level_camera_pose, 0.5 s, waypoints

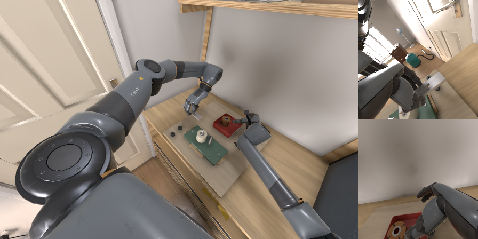R 363 508 474, -26 66 71, 93 -3 37, 84, tips 16 -4 124, 28 97 125, 6 97 125, -13 40 67. L 69 465 499, -3 100 -3, 77 4 63, 22, tips 16 -27 123, 25 -66 125, 6 -66 125, -14 -43 56. Base. Camera 639, 0 73 68, 100 0 0
R591627368474566571593497537084t500500500i500500500m500500500r500500500 L517616375497600497577504563022t500500500i500500500m500500500r500500500 B500500500

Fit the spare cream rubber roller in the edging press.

R614630348488558580599500515084 L517616375497600497577504563008t503476492i499513496m500512496
